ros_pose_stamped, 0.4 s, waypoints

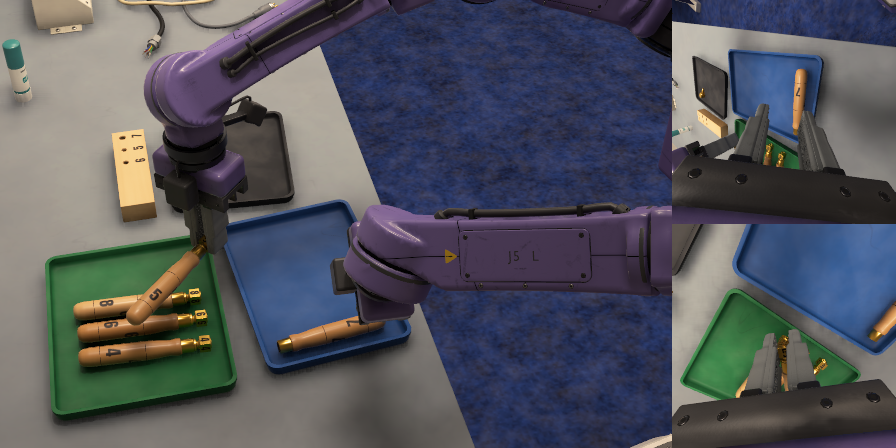R 649 -311 86, -1 2 -100, -58 82 2, 13. L 538 -112 141, -16 -59 -79, 21 76 -61, 34. Camera 901 636 976, -30 -68 -67, -91 41 -1
right_pose: {position: {x: 0.6491, y: -0.3114, z: 0.0858}, orientation: {x: 0.302, y: -0.953, z: -0.009, w: 0.003}}
right_gripper: {position: 0.0129}
left_pose: {position: {x: 0.5375, y: -0.1118, z: 0.1408}, orientation: {x: -0.124, y: -0.938, z: 0.321, w: 0.041}}
left_gripper: {position: 0.0335}

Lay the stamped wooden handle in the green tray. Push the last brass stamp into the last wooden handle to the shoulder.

right_pose: {position: {x: 0.6576, y: -0.3215, z: 0.0795}, orientation: {x: 0.113, y: -0.994, z: -0.004, w: -0.001}}
right_gripper: {position: 0.0000}
left_pose: {position: {x: 0.5375, y: -0.1119, z: 0.1408}, orientation: {x: -0.124, y: -0.938, z: 0.321, w: 0.041}}
